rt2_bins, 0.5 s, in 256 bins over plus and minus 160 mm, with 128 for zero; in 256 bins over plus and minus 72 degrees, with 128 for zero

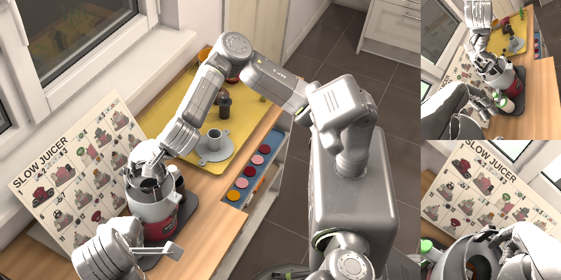R 510 -25 1025, -2 2 -100, 92 -39 -3, 38, tips 13 11 125, 19 86 127, 7 43 74, -10 40 66, -22 39 60. L 461 262 1153, 0 -1 -100, -20 98 -1, 32, tips 15 -23 124, 24 -70 125, 6 -70 125, -10 -40 66, -22 -39 59. Base. Camera 261 667 1957, 8 -67 -74, -99 -13 0

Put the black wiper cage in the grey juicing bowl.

0 127 128 98 126 125 127 104 128 128 128 128 128 128 128 128 128 128 128 128 128 128 128 128 128 128 128 128 128 170 128 128 128 128 128 128 128 128 128 128 128 128 128 128 128 128 128 128
